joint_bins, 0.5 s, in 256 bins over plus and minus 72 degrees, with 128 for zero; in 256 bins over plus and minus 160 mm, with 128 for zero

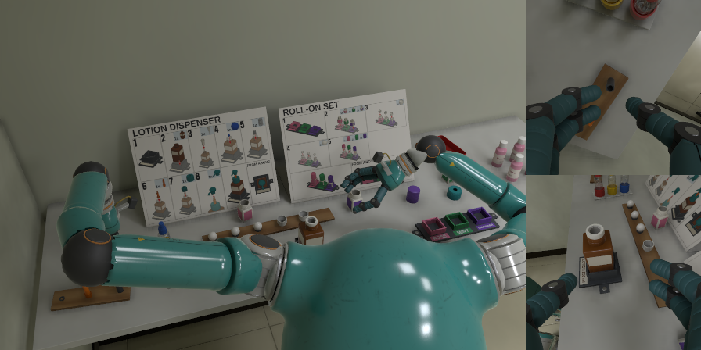R joints 70 54 -29 116 -74 68 -124, 423 -8 170, -12 82 -56, 99 16 1, 73, tips 0 -46 145, 12 45 147, -12 44 147. L joints 89 141 -82 109 116 -76 24, 258 595 158, 2 -1 -100, -80 -60 -1, 24, tips 0 21 146, 12 -20 147, -12 -20 147. Torso joints 403. Base. Camera -577 200 1058, 78 2 -63, 1 -100 -3

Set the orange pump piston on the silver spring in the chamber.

128 128 128 128 128 128 128 150 128 128 128 128 128 128 128 128 128 129 119 105 100 132 140 100 49 128 128 128 128 128 128 128 128 128 128 128 128 128
